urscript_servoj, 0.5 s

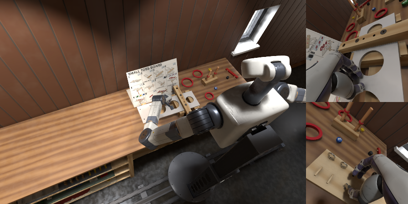R joints -44 67 2 101 33 -18 35, 337 -489 91, 0 0 -100, 100 -2 0, 30, tips 15 25 124, 24 70 125, 6 70 125, -10 40 66, -21 39 59. L joints 18 34 -46 90 61 -42 -35, 480 112 81, 6 -9 -99, -50 86 -11, 13, tips 15 -32 124, 21 -61 126, 4 -61 125, -13 -62 122, -27 -64 109. Torso joints 899. Base. Camera -200 616 1362, 48 -27 -84, -40 -91 6
servoj([-0.7735, 1.1632, 0.0290, 1.7645, 0.5788, -0.3139, 0.6185]) # right
rq_move(176) # right
set_thumb([0.015, 0.025, 0.124]) # right
set_index([0.024, 0.070, 0.125]) # right
set_middle([0.006, 0.070, 0.125]) # right
set_ring([-0.010, 0.040, 0.066]) # right
set_little([-0.021, 0.039, 0.059]) # right
servoj([0.3225, 0.6017, -0.8015, 1.5723, 1.0605, -0.7361, -0.6130]) # left
rq_move(219) # left
set_thumb([0.015, -0.032, 0.124]) # left
set_index([0.021, -0.061, 0.126]) # left
set_middle([0.004, -0.061, 0.125]) # left
set_ring([-0.013, -0.062, 0.122]) # left
set_little([-0.027, -0.064, 0.109]) # left
set_torso([0.899])
set_base([0.000, 0.000, 0.0000])

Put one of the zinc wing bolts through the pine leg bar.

servoj([-0.7783, 1.1263, 0.0611, 1.7670, 0.5536, -0.3514, 0.6298]) # right
set_index([0.024, 0.069, 0.125]) # right
set_middle([0.006, 0.069, 0.125]) # right
servoj([0.3196, 0.5930, -0.8075, 1.5456, 1.0752, -0.7211, -0.6408]) # left
rq_move(209) # left
set_thumb([0.015, -0.029, 0.125]) # left
set_index([0.021, -0.061, 0.125]) # left
set_middle([0.004, -0.061, 0.124]) # left
set_base([0.000, 0.000, -0.0001])
